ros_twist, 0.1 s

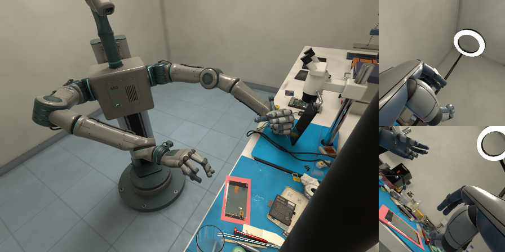R 693 158 92, 70 43 -58, 38 46 80, 44, tips 15 18 122, 24 77 123, 7 77 122, -9 31 78, -19 32 70. L 666 381 213, 6 -97 23, -79 -19 -58, 40, tips 15 -20 122, 24 -75 123, 7 -75 123, -9 -31 78, -18 -32 70. Camera 1022 18 582, -74 24 -63, 37 93 -7

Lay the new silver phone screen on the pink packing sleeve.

right_twist: {linear: {x: -0.040, y: -0.051, z: 0.062}, angular: {x: 0.00, y: 0.00, z: 0.00}}
right_gripper: {position: 0.045}
right_thumb: {thumb_x: 0.000, thumb_y: 0.000, thumb_z: 0.000}
right_index: {index_x: 0.000, index_y: 0.000, index_z: 0.000}
right_middle: {middle_x: 0.000, middle_y: 0.000, middle_z: 0.000}
right_ring: {ring_x: 0.000, ring_y: 0.000, ring_z: 0.000}
right_little: {little_x: 0.000, little_y: 0.000, little_z: 0.000}
left_twist: {linear: {x: 0.000, y: 0.000, z: 0.000}, angular: {x: 0.00, y: 0.00, z: 0.00}}
left_gripper: {position: 0.040}
left_thumb: {thumb_x: 0.000, thumb_y: 0.000, thumb_z: 0.000}
left_index: {index_x: 0.000, index_y: 0.000, index_z: 0.000}
left_middle: {middle_x: 0.000, middle_y: 0.000, middle_z: 0.000}
left_ring: {ring_x: 0.000, ring_y: 0.000, ring_z: 0.000}
left_little: {little_x: 0.000, little_y: 0.000, little_z: 0.000}
